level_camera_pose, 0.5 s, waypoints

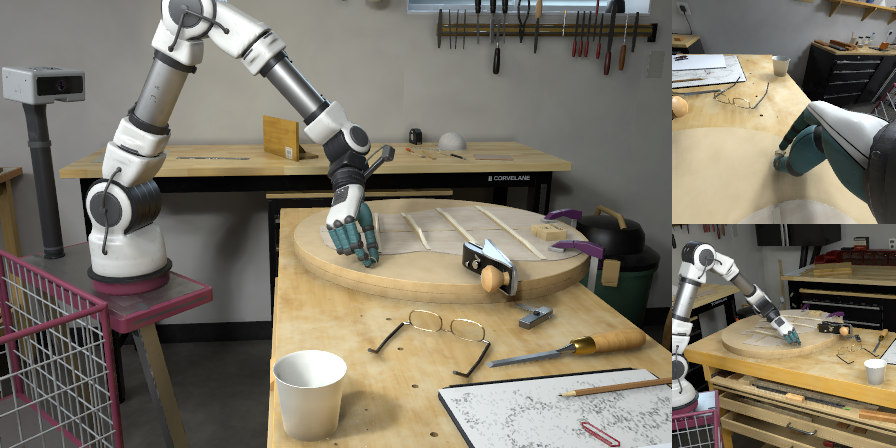R 60 343 993, 40 89 -23, -49 0 -87, 5, tips 15 33 124, 16 61 125, 6 44 74, -10 40 67. Camera 394, 0 27 96, 100 0 0
R515586498540589477451500413005t500500500i500500500m500500500r500500500

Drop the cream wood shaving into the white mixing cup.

R515586498540589477450500413000t500504499i500494499m500500497r500500497
